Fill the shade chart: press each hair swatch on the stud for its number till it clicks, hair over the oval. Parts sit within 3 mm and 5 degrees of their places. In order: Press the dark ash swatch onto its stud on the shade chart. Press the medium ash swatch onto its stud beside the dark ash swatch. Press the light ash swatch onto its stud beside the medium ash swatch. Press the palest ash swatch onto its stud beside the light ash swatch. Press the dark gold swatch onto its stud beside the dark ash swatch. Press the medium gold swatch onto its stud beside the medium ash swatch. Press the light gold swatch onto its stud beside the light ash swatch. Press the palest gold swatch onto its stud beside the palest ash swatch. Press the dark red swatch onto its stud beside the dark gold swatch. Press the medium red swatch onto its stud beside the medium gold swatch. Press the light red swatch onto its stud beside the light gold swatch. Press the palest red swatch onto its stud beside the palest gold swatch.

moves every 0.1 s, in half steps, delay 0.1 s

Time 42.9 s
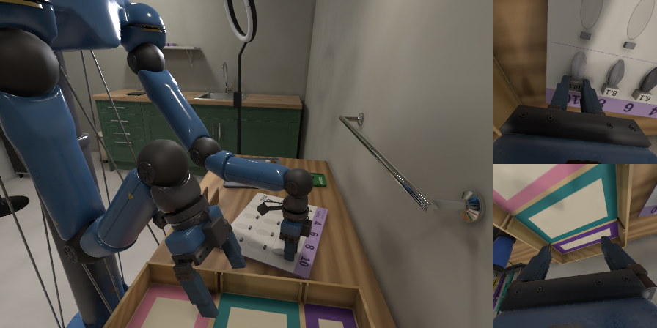C523 R493589326542589482540500592094e417593359 L534630389501600499542500591025e469570436

L500494500502500502513
hold
hold
L498496502
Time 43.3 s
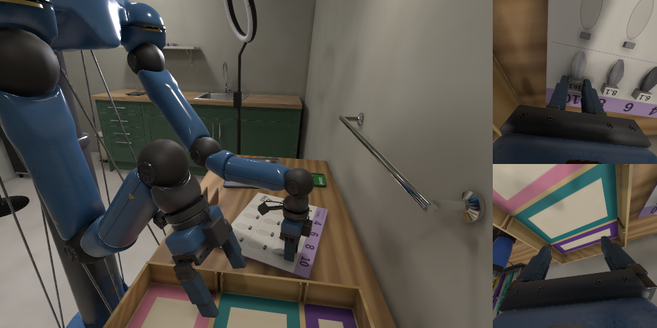C523 R493589326541589482540500592094e417593359 L535629389501600500542500591035e469569436

L498500502
L500490500500500500500
L500474502
L497468514
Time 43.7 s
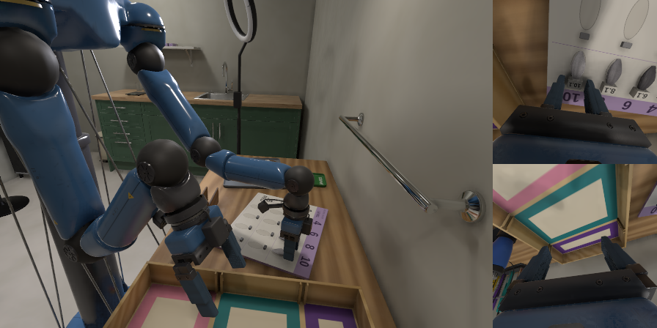C523 R493589326541589482540500592094e417593359 L535627389500600500542500591038e469569435

L496468532
L492476560500498500500
L490482586
L488490609500498500500
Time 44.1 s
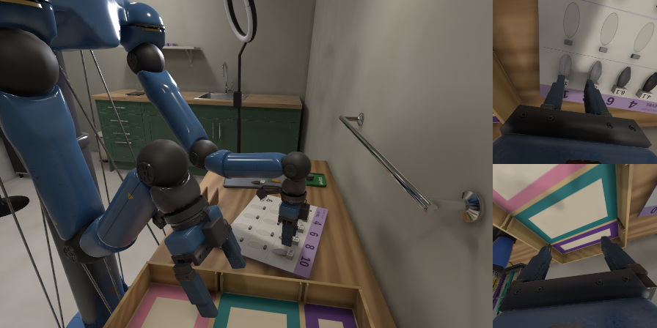C523 R493589326542589482540500592094e417593359 L533621399501600500541500591038e467573440

L487494625500496502500
L485498633502496502500
L485500633502496500500
L485502633500496498500
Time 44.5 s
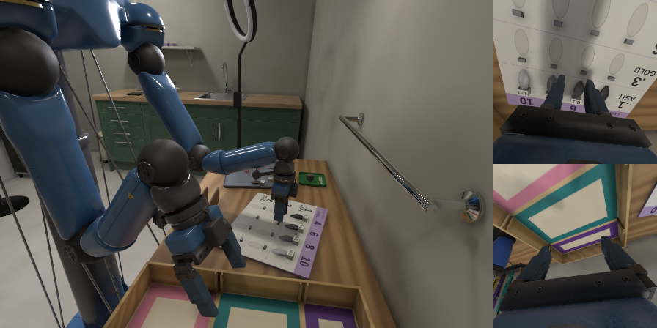C523 R493589326542589482540500592094e417593359 L530620426500600499539500592038e460582454

L485500633500498494500
L485500633500498494500
L485502633500496494500
L487504633502496496500
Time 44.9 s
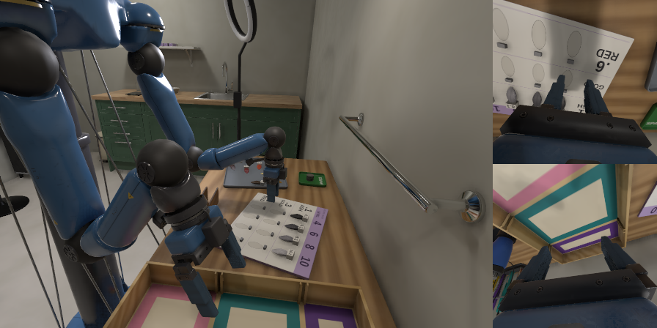C523 R493589326542589482540500592094e417593359 L527620455504600499537500593038e451588466

L486506635504496500500
L487510633
L485512631502496504500
L486514617502496506500
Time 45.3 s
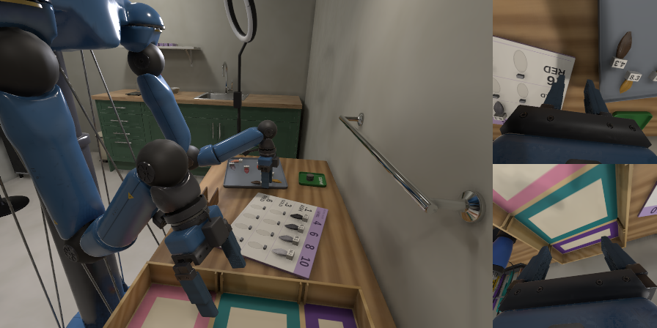C523 R493589326542589482540500592094e417593359 L524621484505600500535499594038e447590475

L489514595501498508500
L493512568
L497506540500498502500
L499504518
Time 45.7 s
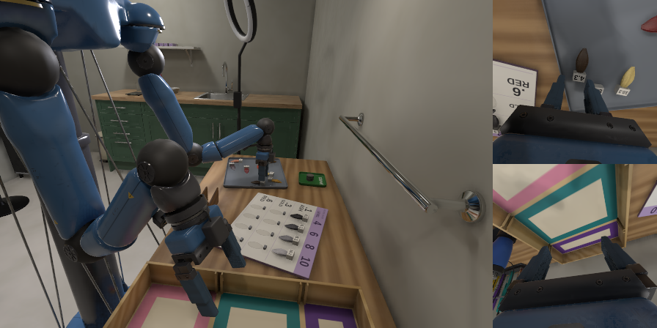C523 R493589326542589482540500592094e417593359 L521624502500600500533500594038e448589481

hold
L500500502
hold
L500500500
L500516500
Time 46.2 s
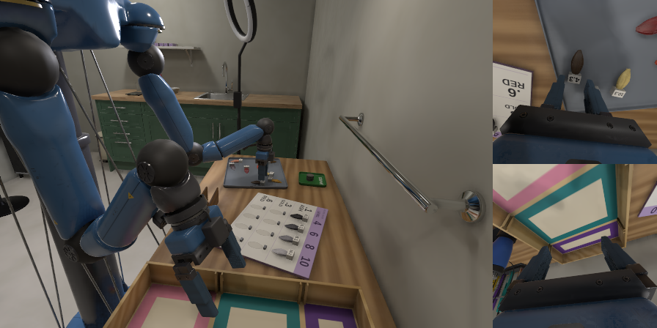C523 R493589326542589482540500592094e417593359 L521624504500600499532500595038e448589482

L500534502502500500500
L498536502
L500526500500500500474
L500514500
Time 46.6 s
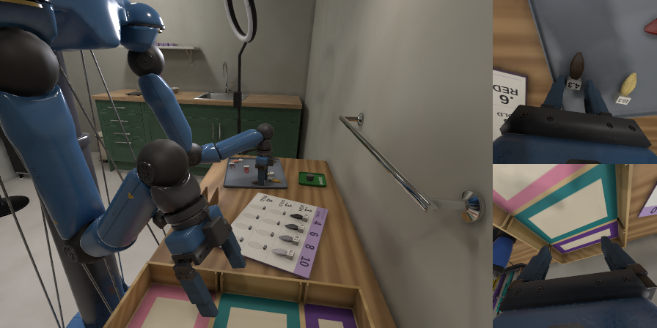C523 R493589326541589482540500592094e417593359 L521631504500600500532500595038e447589481

L500504500
hold
hold
hold
